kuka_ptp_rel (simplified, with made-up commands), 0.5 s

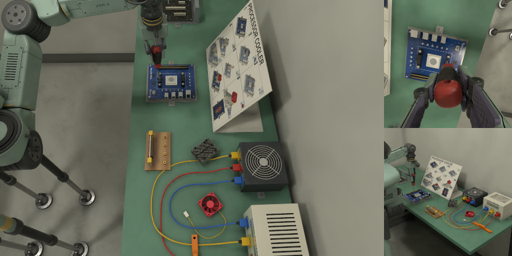R joints -92 112 80 88 -111 -100 -102, 601 370 1001, 0 2 -100, -98 -20 0, 31. Torso joints 610. Camera 668 -338 1745, 5 48 -87, 100 -4 3

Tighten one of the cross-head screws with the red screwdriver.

PTP_REL {A1 0.04, A2 -0.48, A3 0.04, A4 0.14, A5 0.47, A6 -0.08, A7 -2.99}
GRIP(22.5)
